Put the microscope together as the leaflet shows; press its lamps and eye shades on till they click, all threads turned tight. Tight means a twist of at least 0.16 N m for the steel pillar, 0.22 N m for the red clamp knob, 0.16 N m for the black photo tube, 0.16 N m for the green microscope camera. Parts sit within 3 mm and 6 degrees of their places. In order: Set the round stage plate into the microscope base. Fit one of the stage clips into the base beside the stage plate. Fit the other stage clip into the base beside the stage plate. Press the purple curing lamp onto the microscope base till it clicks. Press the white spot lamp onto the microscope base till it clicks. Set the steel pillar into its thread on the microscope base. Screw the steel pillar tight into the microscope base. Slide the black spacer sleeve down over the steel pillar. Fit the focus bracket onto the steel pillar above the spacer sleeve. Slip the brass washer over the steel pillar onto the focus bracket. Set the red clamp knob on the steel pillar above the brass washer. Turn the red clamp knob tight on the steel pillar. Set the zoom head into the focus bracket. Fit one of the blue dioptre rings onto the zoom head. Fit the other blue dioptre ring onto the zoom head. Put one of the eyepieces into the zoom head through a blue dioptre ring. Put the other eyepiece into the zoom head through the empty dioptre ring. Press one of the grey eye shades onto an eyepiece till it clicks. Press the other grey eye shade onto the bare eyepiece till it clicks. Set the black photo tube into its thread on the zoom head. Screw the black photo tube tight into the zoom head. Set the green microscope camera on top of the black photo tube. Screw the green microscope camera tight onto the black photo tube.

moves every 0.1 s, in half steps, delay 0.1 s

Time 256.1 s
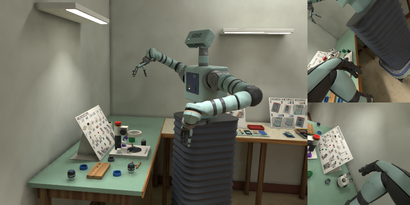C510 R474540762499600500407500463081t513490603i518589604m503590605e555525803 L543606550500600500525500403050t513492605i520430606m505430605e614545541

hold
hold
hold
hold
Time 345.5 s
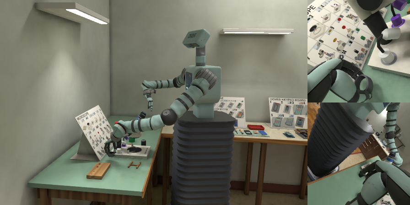C510 R496606756500600500526500403059t512490603i512588604m505537562e554557804 L439648622501600500581500441032t513485605i520441605m504440606e524583588

L503448499501502503500t501466488
L504420500502516505500
L508398502500532509500
L516386503499546513500
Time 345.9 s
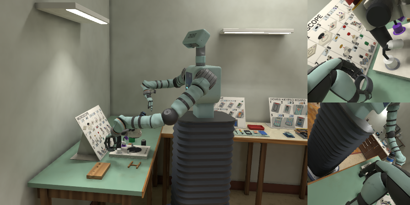C510 R496606756500600500526500403059t512490603i512588604m505537562e554557804 L440632623496600500573503432032t512485605i520441605m504440606e525579580

L525384507497554516500
L532390511496560518500
L542398515494562517500
L551406519492562516500
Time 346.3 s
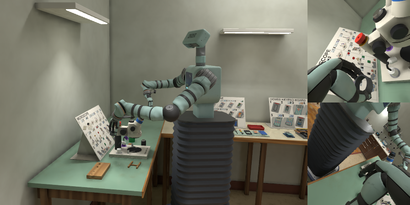C510 R496606756500600500526500403059t512490603i512588604m505537562e554557804 L445611625484599500542507410032t512485605i520441605m504440606e525571571

L556414522490560517500
L563424525487560518500
L572432529483560517500
L580440533482560516500
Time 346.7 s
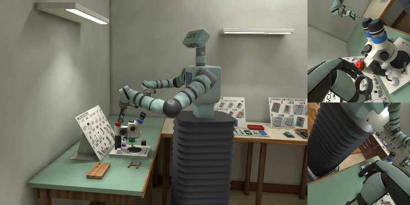C510 R496606756500600500526500403059t512490603i512588604m505537562e554557804 L458593630470596501498500400032t512485605i520441605m504440606e525564565

L585448535481560517500
L591456541479558517500
L597464543477556516500
L595476542478550514500
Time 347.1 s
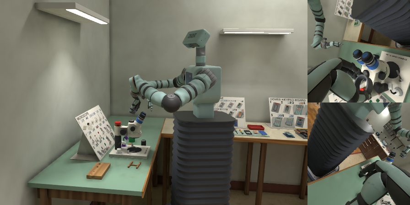C510 R496606756500600500526500403059t512490603i512588604m505537562e554557804 L476583639458591501457481412032t512485605i520441605m504440606e524557563

L586490543482540511500
L557512533485530508500
L527528522491520505500
L506530511495512502500
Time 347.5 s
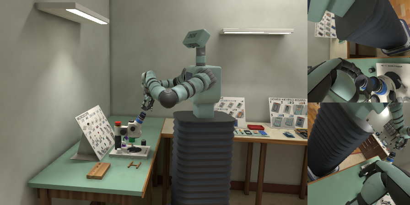C510 R496606756500600500526500403059t512490603i512588604m505537562e554557804 L491583647450586502438465430032t512485605i520441605m504440606e520556567

L495524502
L496512500
hold
hold
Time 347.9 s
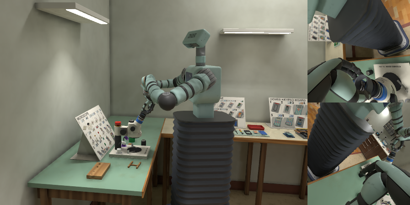C510 R496606756500600500526500403059t512490603i512588604m505537562e554557804 L490588648450586502435464433032t512485605i520441605m504440606e520558568

hold
L502500496
L501502494502500501500
L499504493
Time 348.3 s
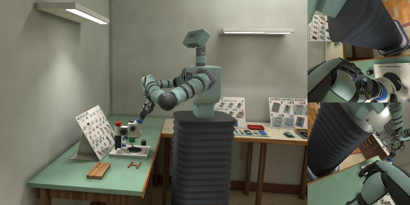C510 R496606756500600500526500403059t512490603i512588604m505537562e554557804 L490588648449586502435464433032t512485605i520441605m504440606e520558568

L497506496
L496506498e502514505
L498506499
L498506499
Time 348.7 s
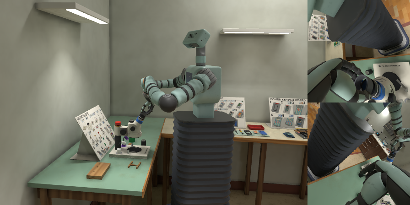C510 R496606756500600500526500403059t512490603i512588604m505537562e554557804 L489591648449586503435464433032t512485605i520441605m504440606e521561568

L496506498
L496506498
L498506499
L498506499
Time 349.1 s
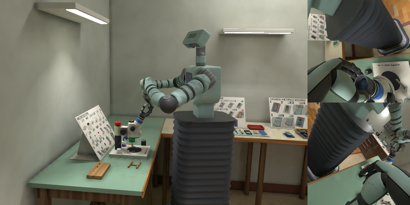C510 R496606756500600500526500403059t512490603i512588604m505537562e554557804 L488592648449586503435464433032t512485605i520441605m504440606e521562569

L496508498
L495510497
L492514498
L490514498
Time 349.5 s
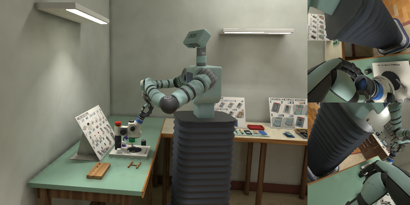C510 R496606756500600500526500403059t512490603i512588604m505537562e554557804 L488593648449586503436464433032t511486604i520442605m504441605e522563569

Lt504465488
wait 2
L496504498
L503496499500500500500t503473493i499511497m501513495
Lt501490499i499504499m500505499
